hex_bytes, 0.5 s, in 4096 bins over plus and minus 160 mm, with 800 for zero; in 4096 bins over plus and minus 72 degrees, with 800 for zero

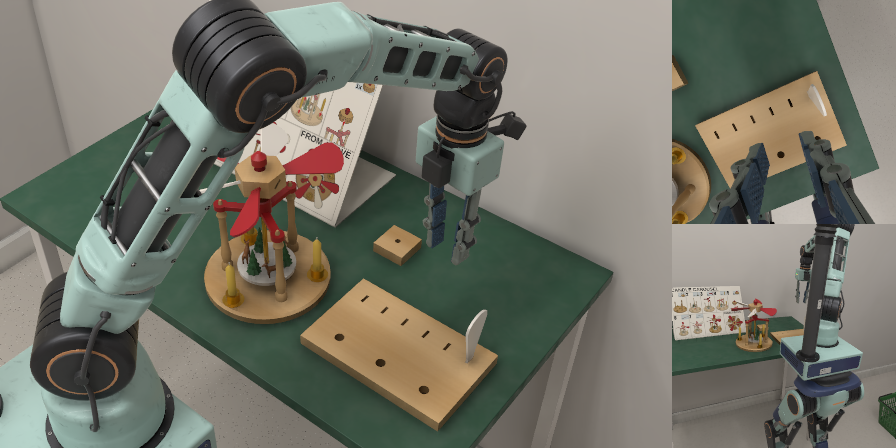R 155 822 887, 0 100 0, 67 0 -74, 34. Base. Camera 1061, 0 67 75, 100 0 0

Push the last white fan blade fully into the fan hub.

88EA73B9E7FF802720C0D800800800
